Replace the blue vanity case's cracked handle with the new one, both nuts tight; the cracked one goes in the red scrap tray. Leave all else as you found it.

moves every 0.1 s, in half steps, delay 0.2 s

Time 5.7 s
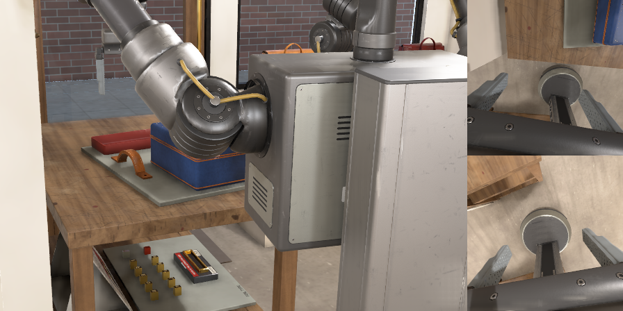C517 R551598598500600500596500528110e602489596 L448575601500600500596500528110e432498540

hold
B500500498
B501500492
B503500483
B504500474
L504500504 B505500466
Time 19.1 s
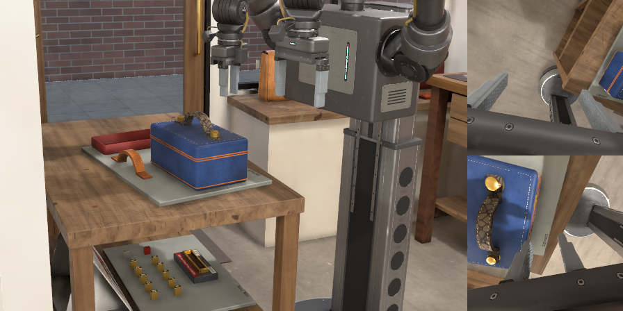C517 R498593688500600500561500579032e485489741 L535575590500600500441500581110e597498595

R473500498500616500500e484510507
R473500498500614500500e484512507
R473500501500616500500e483512508
R473500501500616500500e483512505
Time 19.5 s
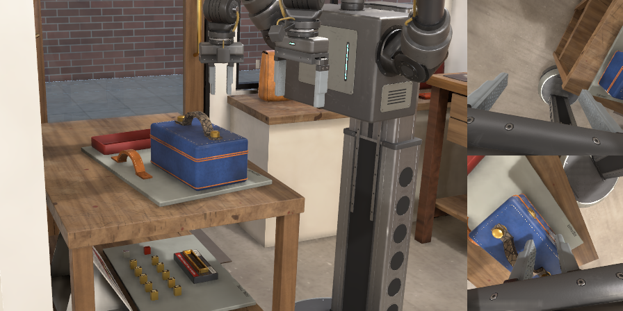C517 R494593687500600500599500516031e481491742 L534575590500600500441500581110e597498595

R475500499500618500500
R475500499501616501500
R473500498501614501500e486512505
R472500499500614500500e486512505
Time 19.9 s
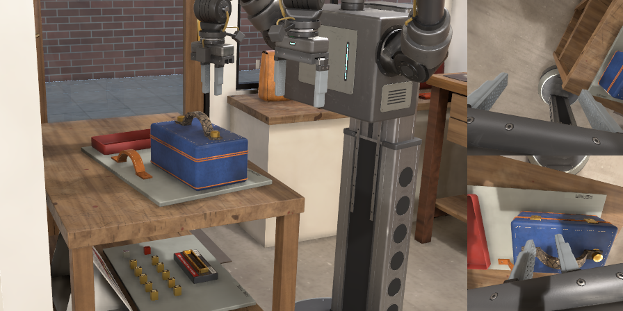C517 R487593687501600500568499427031e477494744 L534575590500600500441500581110e597498595

R473500501500616500500e484512507
R475500499500618500500e484514504
R475500499500616500500e484516504
R473498498500614500500e484516504
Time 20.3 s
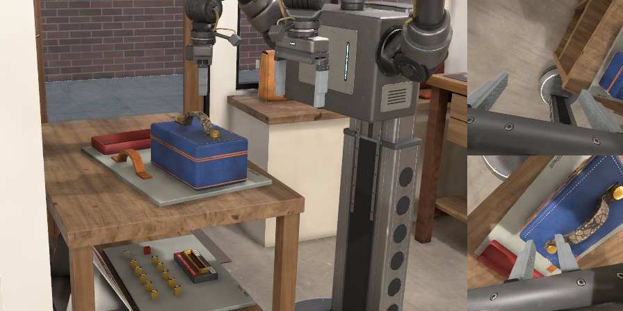C517 R482593687500600500501500400031e474496745 L534575590500600500441500581110e597498595

R475500499500614500500e484516504
R475500499500616500500e483518502
R475500499500616500500e483518502
R475500499500616500500e484518501
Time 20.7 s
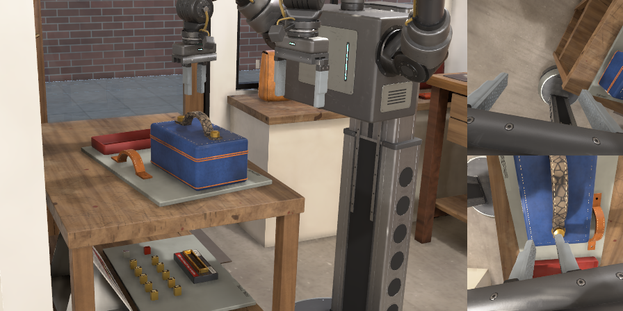C517 R476593686500600500418500443031e470500746 L534575590500600500441500581110e597498595

R476502501500610500500e487516501
R477500499500598500500e489514502
R483500499500576500500e490512501
R489500500500552500500e494508500
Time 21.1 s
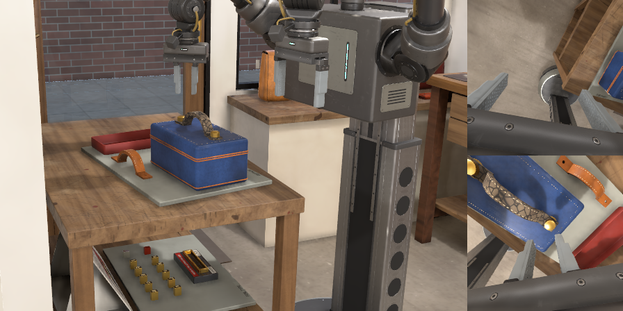C517 R470593686500600500402500522031e467504746 L534575590500600500441500581110e597498595

R497500500500528500500
R500500500
hold
hold
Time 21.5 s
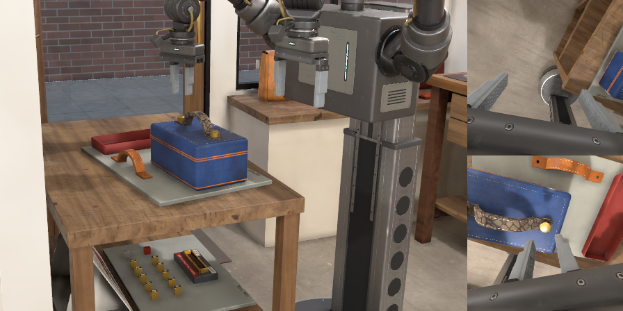C517 R468593686500600500415500553031e466505747 L534575590500600500441500581110e597498595

R499518501500500500496
R497536500
R497550500
R500554500
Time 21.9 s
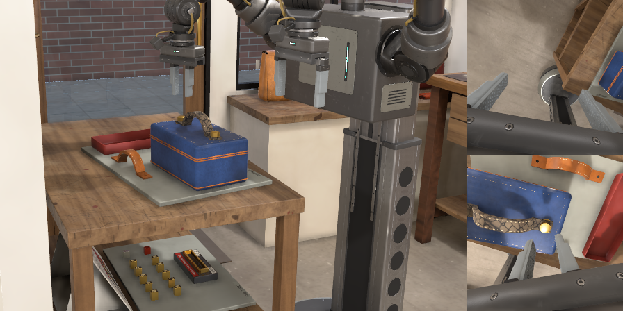C517 R468596686500600500415500553030e465506746 L535574590500600500441500581110e597498595

R501548501
R500536500
R500526500
R501522501
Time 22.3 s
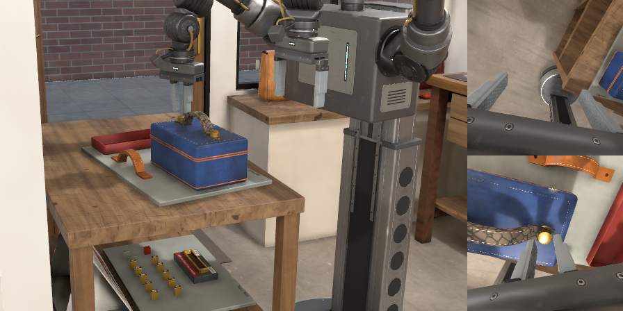C517 R468606686500600500415500552027e461513744 L534575590500600500441500581110e597498595

R500512500
R500504500
hold
hold
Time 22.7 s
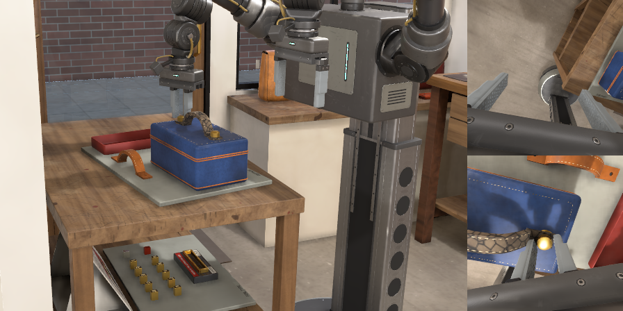C517 R468610686500600500415500552027e460516743 L534575590500600500441500581110e597498595

R500500500500500500484
R500500500500498500500
R500500500500492500500
R500500500500486500500e504492499
R500500500500466500500
R500500500500444500500
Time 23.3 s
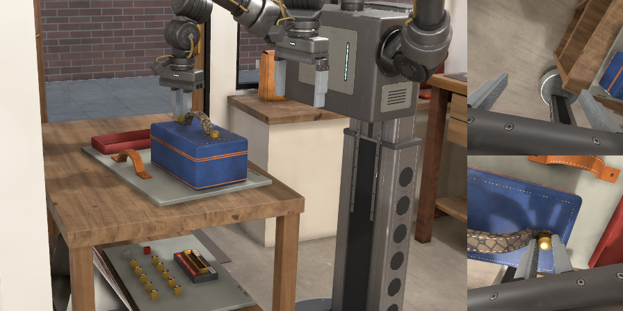C517 R468610686500600500414500550021e460516743 L534575590500600500441500581110e597498595

R500500500500418500500
R500500500500396500500e511482498
R500500500500388500500
R500500500500386500500
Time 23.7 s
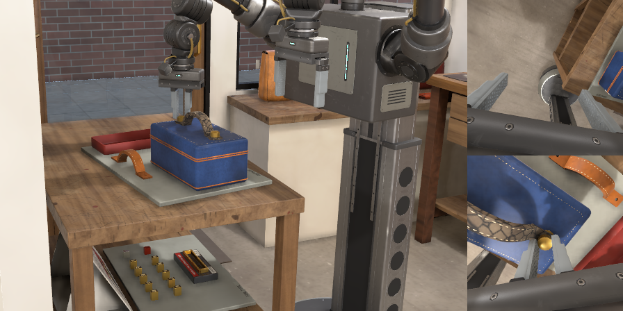C517 R468610686500600500401500513021e461514742 L534575590500600500441500581110e597498595

R500500500500384500500e513482496
R500500500500384500500e507492499
R501500501499384501500
R501500501499386501500
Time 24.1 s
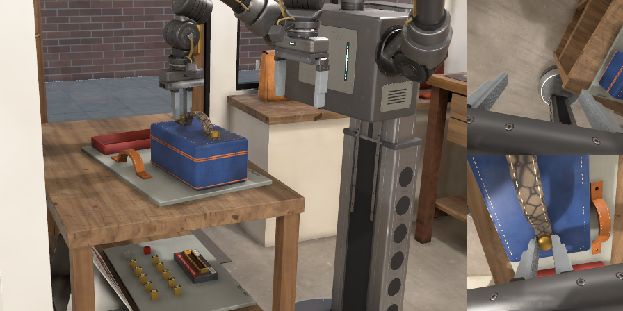C517 R468610686501600500424500435021e463511742 L534575590500600500441500581110e597498595

R501500501500386500500e499500499
R501500501500384500500e493508501
R501500501500384500500
R501500501500384500500e500502500
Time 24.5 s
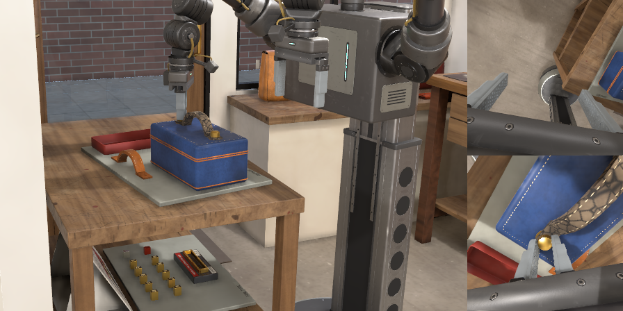C517 R468610686500600500500500400021e464510742 L534575590500600500441500581110e597498595

R501498501500386500500e496506501
R501498501500384500500
R501498501500384500500
R501498501500384500500e500500500
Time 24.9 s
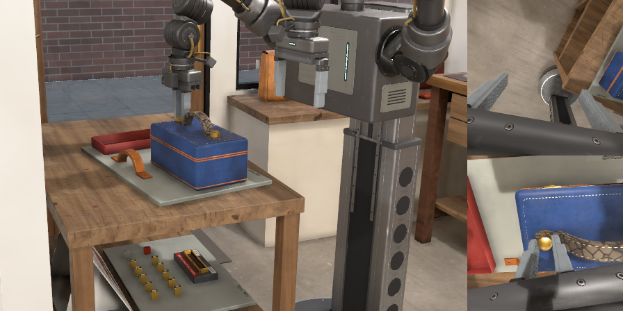C517 R468610686500600500575500434021e463511742 L534575590500600500441500581110e597498595

R501498501500384500500
R501500501500386500500
R501500501500384500500e497504503
R501498501500384500500
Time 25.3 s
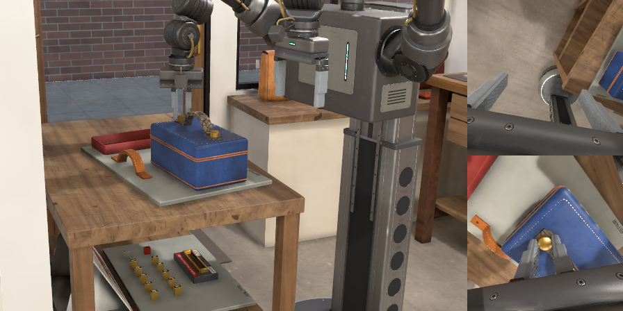C517 R468610686500600500599500514021e464510742 L534575590500600500441500581110e597498595

R501498501500384500500
R501498501500384500500e496504501
R501500501500386500500
R501500501500388500500
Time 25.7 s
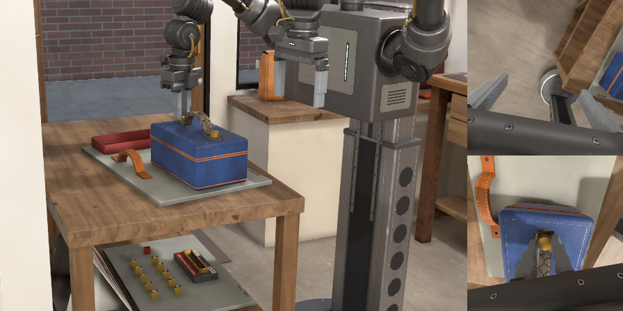C517 R468610686500600500555500584021e464510741 L534575590500600500441500581110e597498596

R501500501500402500500
R501500501500420500500
R501500501500452500500
hold
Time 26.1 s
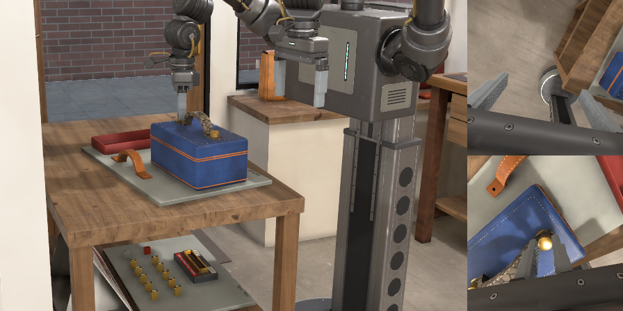C517 R468610686500600500478500598021e464509741 L534575590500600500441500581110e597498595

hold
hold
R500500500501506499510
R500500500501514499506
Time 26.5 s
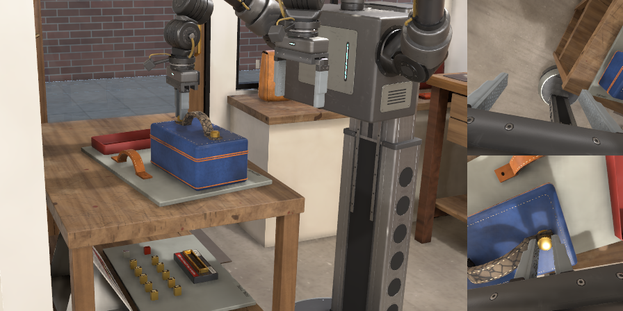C517 R468610686500600500458500591021e465509741 L534575590500600500441500581110e597498595

R500500500500534500500
R500500500500556500500
R500500500500582500500e494506503
R499500501500602500500
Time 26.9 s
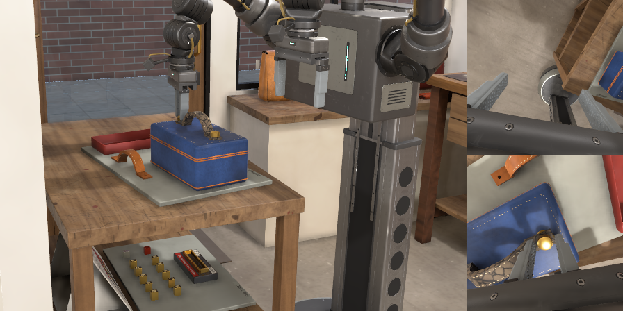C517 R468610686500600500469500595028e464510741 L535575590500600500441500581110e597498595

R501500501500610500500
R501500501500614500500
R500500500500614500500e491512503
R500502500500614500500
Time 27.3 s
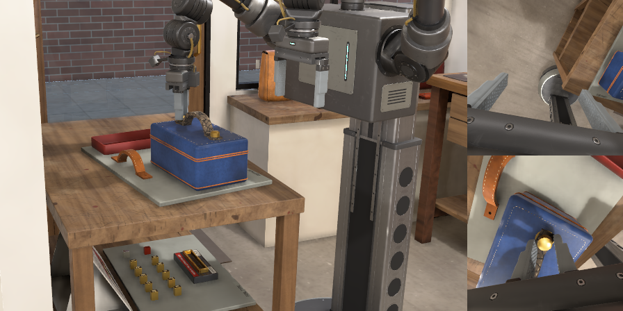C517 R468610686500600500527500596027e462512742 L534575590500600500441500581110e597498595

R500500500500614500500
R500500500500614500500
R500500500500612500500e493512501
R500500500500612500500
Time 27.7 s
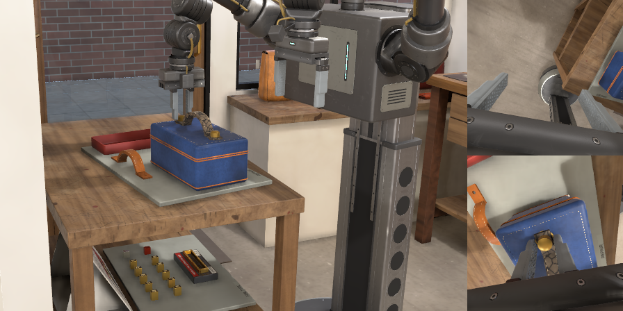C517 R468610686500600500594500534027e460515743 L534575590500600500441500581110e597498595

R500498500500614500500
R500500500500614500500
R500500500500612500500e494512500
R500500500500612500500
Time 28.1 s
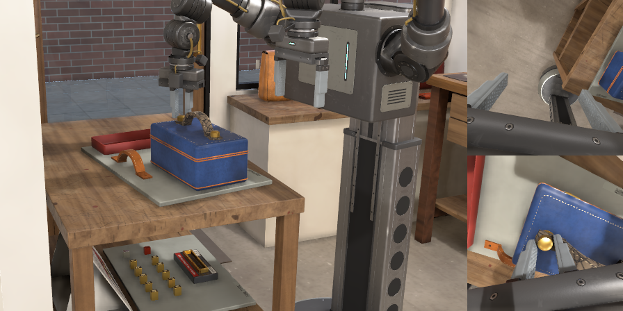C517 R468610686500600500588500453027e458518743 L534575590500600500441500581110e597498595

R500500500500614500500
R501500501500614500500e501500499
R500500500500612500500e507488496
R500500500500612500500
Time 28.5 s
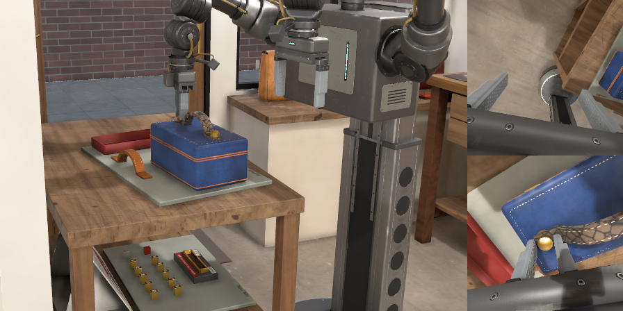C517 R468610686500600500523500403027e456522744 L534575590500600500441500581110e597498595

R500500500501612499500e497506500
R500500500501614499500e504494499
R500498500500612500500e504492499
R501498501500612500500
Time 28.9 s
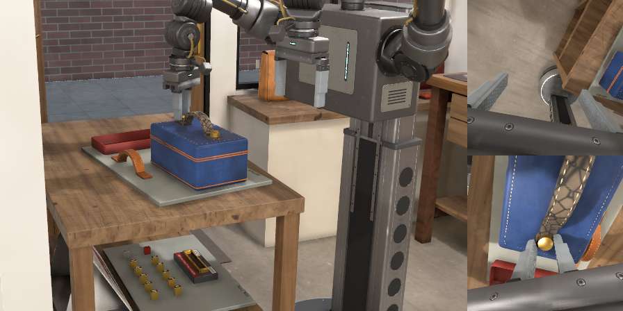C517 R468610686500600500444500417027e457521743 L535575590500600500441500581110e597498595

R501500501500598500500
R500502500500578500500e496508501
R499502501500546500500
R500500500
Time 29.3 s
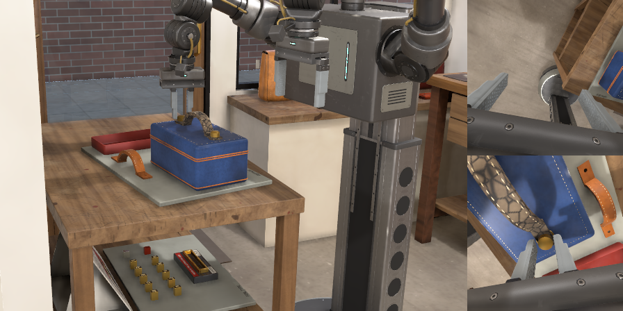C517 R468610686500600500403500474027e456522743 L535575590500600500441500581110e597498595

hold
hold
R500500500500494500487
R500500500500486500500
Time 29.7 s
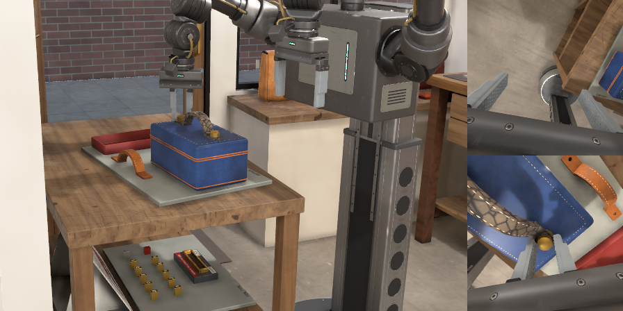C517 R468610686500600500400500502027e456522743 L534575590500600500441500581110e597498595

R500500500500466500500
R501498501500444500500
R500498500500420500500e507486499
R500498500500400500500
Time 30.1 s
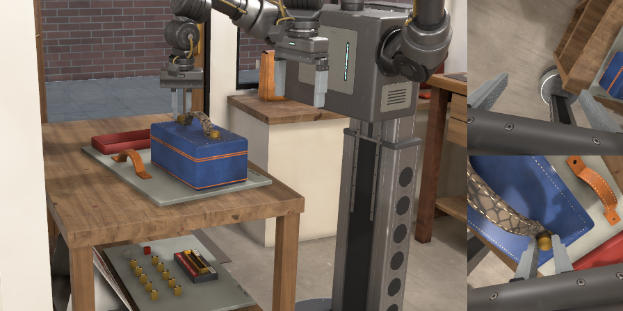C517 R468610686500600500400500494021e456522743 L534575590500600500441500581110e597498595

R500498500500390500491
R500498500500386500500e510482499
R501498501500386500500
R501498501499388501500
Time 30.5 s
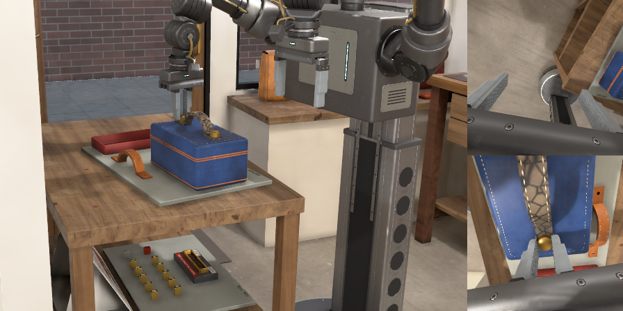C517 R468610686500600500430500429021e458520743 L534575590500600500441500581110e597498595

R501498501499388501500
R501498501500388500500e510484496
R501498501500388500500
R501498501500388500500e513482496
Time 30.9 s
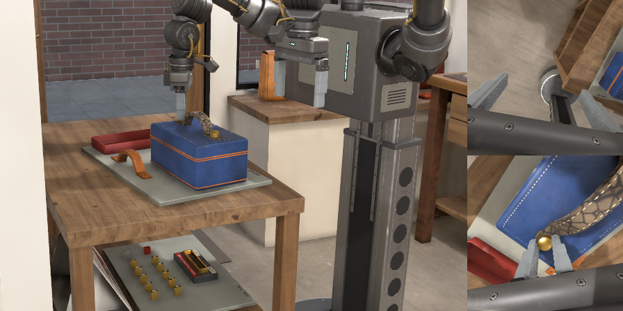C517 R468610686500600500506500400021e459517743 L534575590500600500441500581110e597498595

R501498501500388500500
R501498501500386500500
R501498501500388500500e511484495
R501498501500386500500
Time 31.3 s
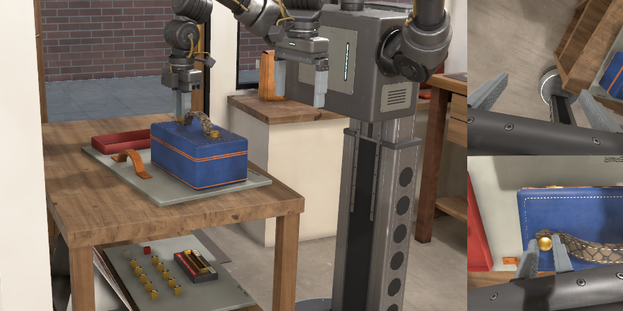C517 R468610686500600500578500437021e462513742 L534575590500600500441500581110e597498595

R501498501500388500500
R501498501500388500500e500500500
R501498501500388500500
R501498501500388500500
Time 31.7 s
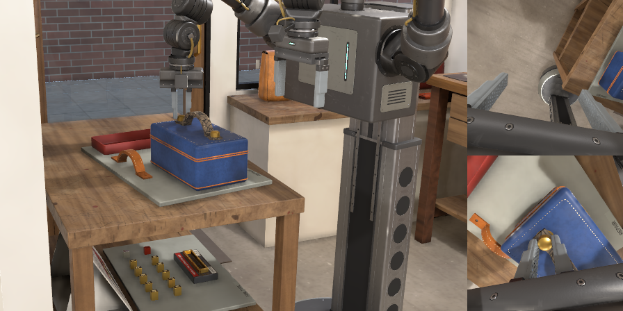C517 R468610686500600500599500515021e464510742 L534575590500600500441500581110e597498595

R501498501500388500500e497504503
R500498503500388500500
R499498501500388500500
R500498500500390500500
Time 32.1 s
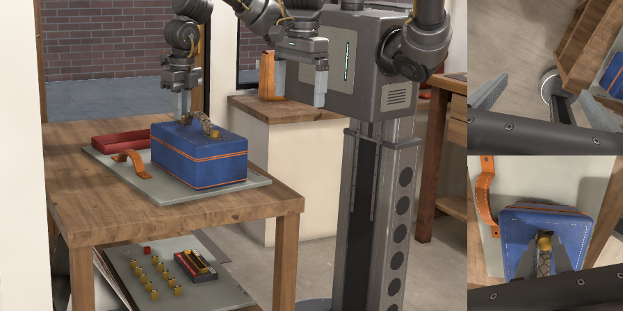C517 R468610686500600500555500584021e464510741 L534575590500600500441500581110e597498595

R500498500499404501500
R500498500500422500500
R500498500500454500500
R500500500500484500500
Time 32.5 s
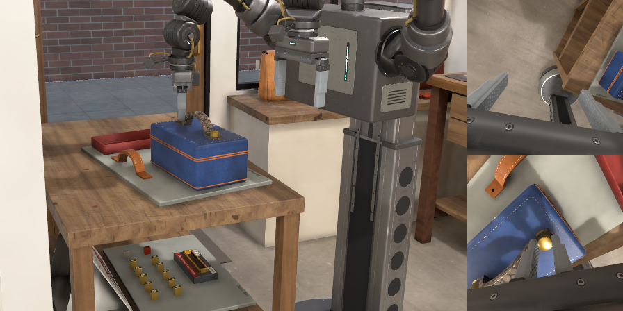C517 R468610686500600500480500598021e465509741 L534575590500600500441500581110e597498596

hold
hold
R500500500500506500510
R500500500500514500506
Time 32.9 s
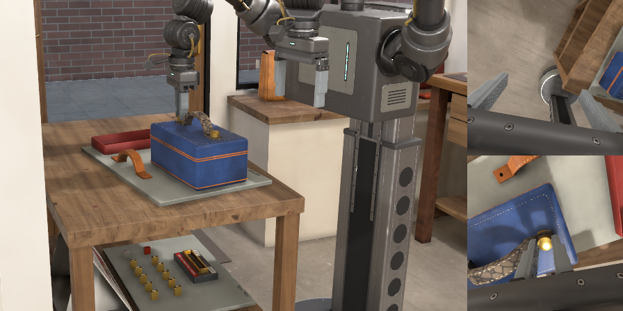C517 R468610686500600500460500592021e465508741 L534575590500600500441500581110e597498596

R500500500500532500500e500498500
R500500500500554500500
R501500501500582500500
R501500501500602500500
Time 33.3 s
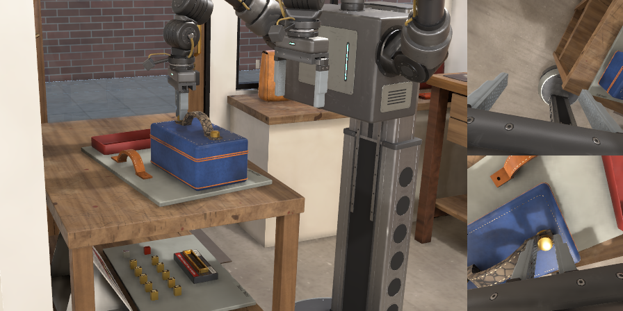C517 R468610686500600500472500596027e465508741 L534575590500600500441500581110e597498595

R499500501500612500500
R499500501500614500500e490512504
R500500500500614500500
R500500500500612500500
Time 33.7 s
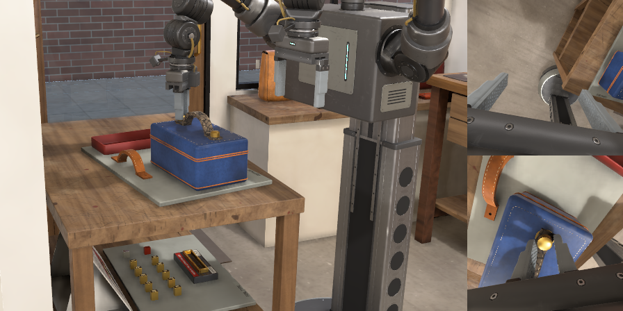C517 R468610686500600500540500592027e463511742 L534575590500600500441500581110e597498595

R500500500500614500500
R500500500500614500500e493512501
R500500500500614500500
R501500501500612500500
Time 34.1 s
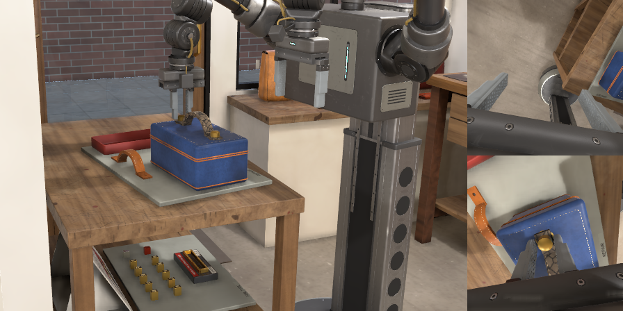C517 R468610686500600500595500531027e460515743 L535575590500600500441500581110e597498595

R501500501500612500500
R500500500500612500500e494512500
R500500500500612500500
R500500500500612500500
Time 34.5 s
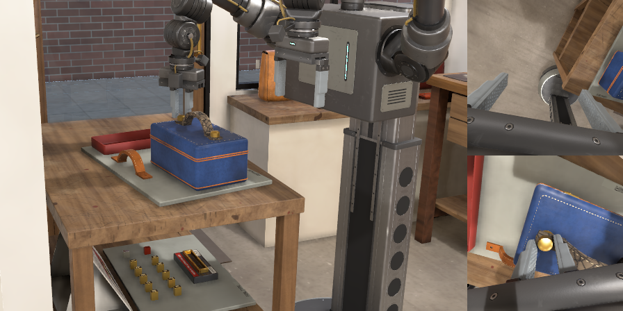C517 R468610686500600500587500450027e458518743 L534575590500600500441500581110e597498595

R500500500500614500500
R500500500500614500500e496510498
R500500500500614500500e503496497
R500500500500612500500e506490497
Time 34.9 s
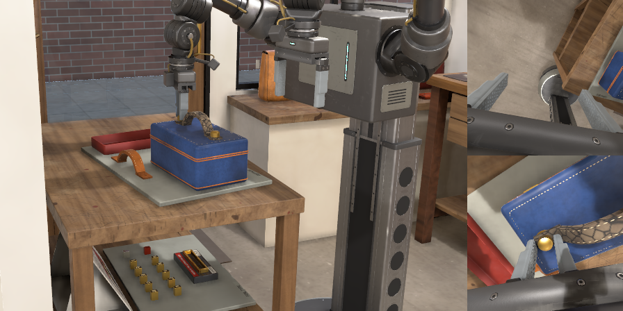C517 R468610686500600500532500405027e457521744 L534575590500600500441500581110e597498595

R501498499500612500500
R501500501500614500500e496508501
R499500501500614500500e503494500
R499500501499612499500e506490500
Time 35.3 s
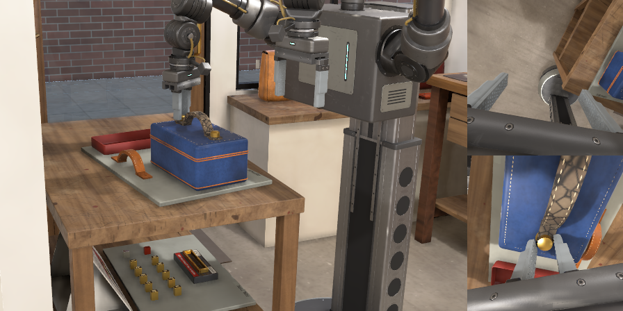C517 R468610686500600500442500419027e457521743 L535575590500600500441500581110e597498595

R501498499499598499500
R501500501501578499500
R500500500501546499500
R500500500500516500500
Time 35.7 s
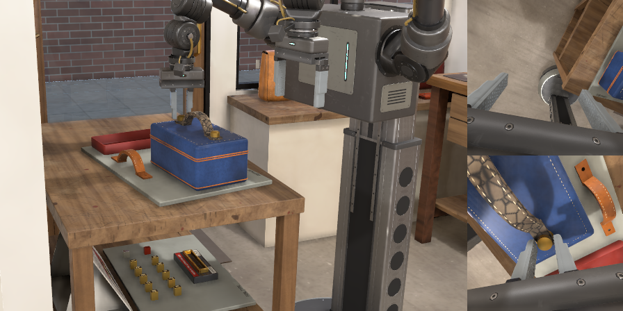C517 R468610686500600500401500485027e457520744 L534575590500600500441500581110e597498595

hold
hold
R500500500500494500487
R500500500500486500500
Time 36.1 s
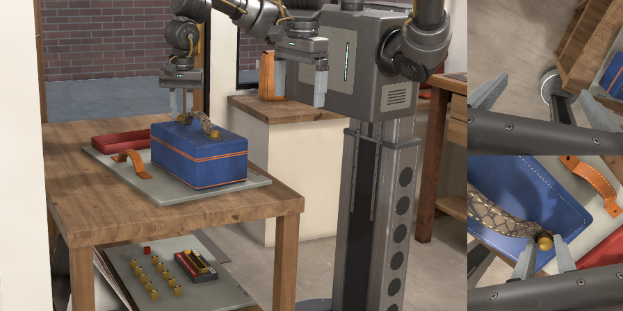C517 R468610686500600500400500506027e457521743 L534575590500600500441500581110e597498595

R500500500500466500500
R500500500500444500500
R500500500500418500500e507486499
R500500500500398500500
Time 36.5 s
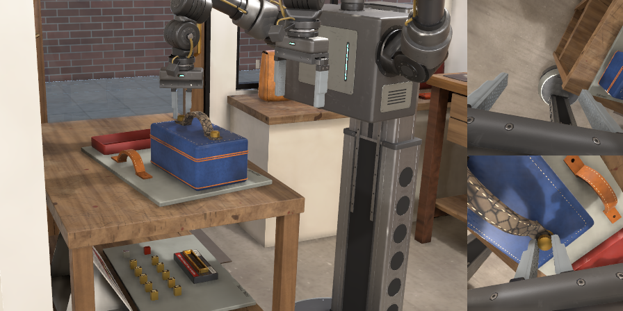C517 R468610686500600500400500498021e457521743 L534575590500600500441500581110e597498595

R500500500500388500492
R500500500500388500500e510484499
R501500501500388500500
R501500501500388500500
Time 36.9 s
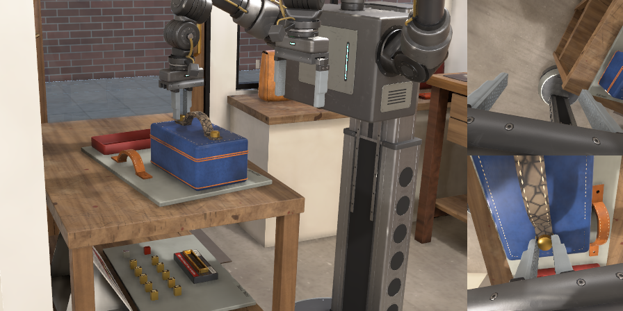C517 R468610686500600500421500438021e458519743 L534575590500600500441500581110e597498595

R501500501500386500500e509484497
R501500501500386500500
R501500501500388500500
R501500501500386500500e511484498
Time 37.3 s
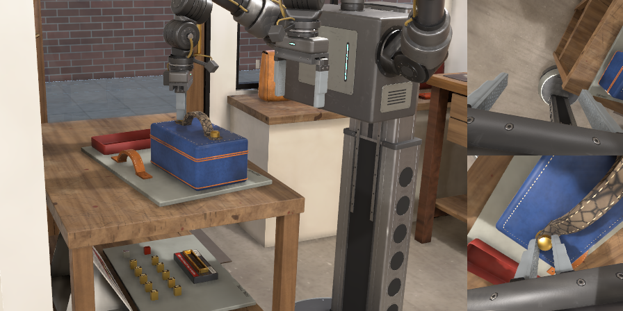C517 R468610686500600500493500400021e460515743 L534575590500600500441500581110e597498595

R501500501500386500500
R501500501500388500500
R501500501500386500500e513482496
R501500501500386500500e506492497
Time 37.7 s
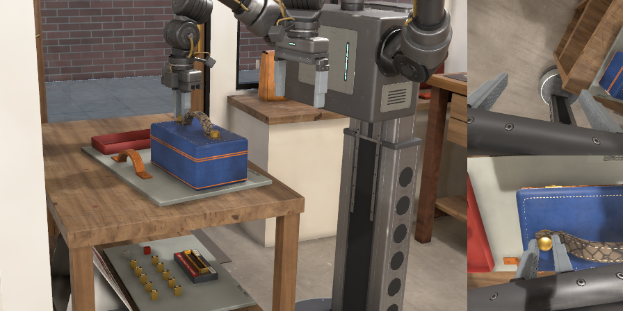C517 R468610686500600500570500428021e462512742 L534575590500600500441500581110e597498595

R500500503500386500500
R500500503500386500500
R500500503500386500500e503498500
R500500503500388500500e494508503
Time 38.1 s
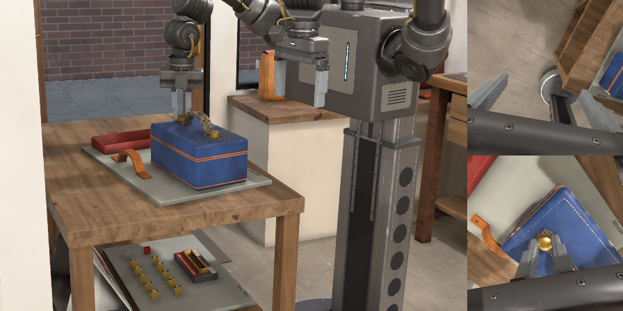C517 R468610686500600500600500504021e464510742 L534575590500600500441500581110e597498595

R500500503500388500500
R500500503500386500500
R499500501501386501500e496506501
R499500501501390501500
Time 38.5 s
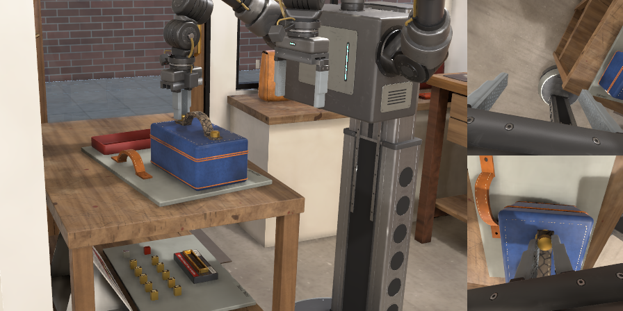C517 R468610686500600500555500583021e464510742 L534575590500600500441500581110e597498595

R499500501500402500500
R499500501500422500500
R499500501500454500500
R499500501500484500500
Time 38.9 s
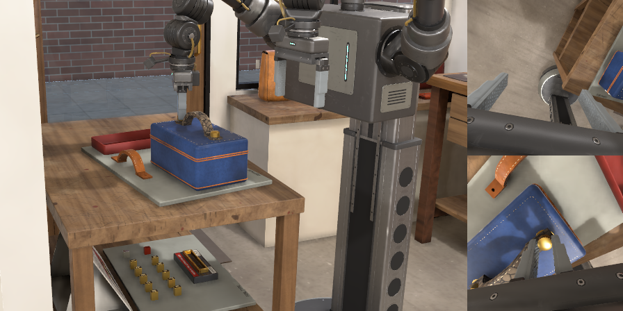C517 R468610686500600500480500598021e464510742 L534575590500600500441500581110e597498596

hold
hold
R499500501500506500510
R499500501500516500506
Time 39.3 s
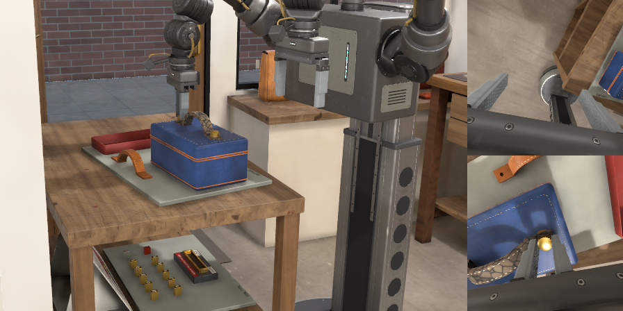C517 R468610686500600500460500592021e464510742 L535575590500600500441500581110e597498596

R499500501500534500500
R500500500500554500500
R501500499500582500500
R501500499500602500500e493510501
